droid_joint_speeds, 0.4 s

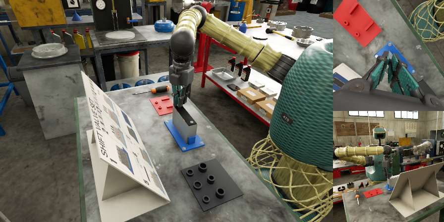R joints 119 42 77 111 -67 -91 -153, 648 -122 120, -2 -2 -100, -63 78 0, 9. Torso joints 482. Camera 876 511 554, -21 -78 -59, -97 26 1

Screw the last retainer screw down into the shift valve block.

[0.14, -0.04, -0.17, 0.01, 0.09, 0.13, 1.39, 1.00, -0.001]
